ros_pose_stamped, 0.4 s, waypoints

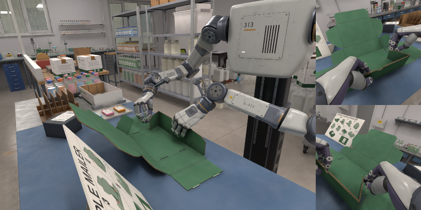R 408 -347 56, 20 41 -89, 96 8 26, 0, tips 13 44 122, 23 51 126, 3 51 125, -12 51 122, -28 53 109. L 378 -192 48, -13 -46 -88, -96 29 -1, 0, tips 16 -41 123, 23 -53 124, 4 -53 124, -12 -53 121, -27 -52 109. Base. Camera 933 279 428, -64 -68 -35, -71 70 -5
right_pose: {position: {x: 0.4084, y: -0.3470, z: 0.0565}, orientation: {x: -0.639, y: -0.732, z: -0.228, w: 0.060}}
right_gripper: {position: 0.0000}
right_thumb: {thumb_x: 0.0131, thumb_y: 0.0442, thumb_z: 0.1219}
right_index: {index_x: 0.0226, index_y: 0.0509, index_z: 0.1259}
right_middle: {middle_x: 0.0035, middle_y: 0.0514, middle_z: 0.1254}
right_ring: {ring_x: -0.0124, ring_y: 0.0511, ring_z: 0.1220}
right_little: {little_x: -0.0279, little_y: 0.0533, little_z: 0.1093}
left_pose: {position: {x: 0.3778, y: -0.1917, z: 0.0484}, orientation: {x: 0.578, y: -0.779, z: 0.150, w: 0.194}}
left_gripper: {position: 0.0000}
left_thumb: {thumb_x: 0.0163, thumb_y: -0.0411, thumb_z: 0.1232}
left_index: {index_x: 0.0227, index_y: -0.0533, index_z: 0.1244}
left_middle: {middle_x: 0.0037, middle_y: -0.0535, middle_z: 0.1242}
left_ring: {ring_x: -0.0124, ring_y: -0.0531, ring_z: 0.1214}
left_little: {little_x: -0.0273, little_y: -0.0518, little_z: 0.1085}
base: {forward: 0.0000, left: 0.0000, turn_left: 0.000}

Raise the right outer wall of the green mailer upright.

right_pose: {position: {x: 0.3974, y: -0.3697, z: 0.0564}, orientation: {x: -0.639, y: -0.732, z: -0.228, w: 0.061}}
right_thumb: {thumb_x: 0.0141, thumb_y: 0.0412, thumb_z: 0.1231}
right_index: {index_x: 0.0236, index_y: 0.0559, index_z: 0.1279}
right_middle: {middle_x: 0.0035, middle_y: 0.0525, middle_z: 0.1254}
right_ring: {ring_x: -0.0124, ring_y: 0.0541, ring_z: 0.1220}
right_little: {little_x: -0.0279, little_y: 0.0553, little_z: 0.1094}
left_pose: {position: {x: 0.3771, y: -0.1926, z: 0.0404}, orientation: {x: 0.580, y: -0.778, z: 0.144, w: 0.193}}
left_thumb: {thumb_x: 0.0182, thumb_y: -0.0686, thumb_z: 0.1093}
left_index: {index_x: 0.0199, index_y: -0.0395, index_z: 0.1182}
left_middle: {middle_x: 0.0047, middle_y: -0.0477, middle_z: 0.1213}
left_ring: {ring_x: -0.0119, ring_y: -0.0495, ring_z: 0.1197}
left_little: {little_x: -0.0269, little_y: -0.0509, little_z: 0.1091}
base: {forward: -0.0001, left: -0.0007, turn_left: -0.001}
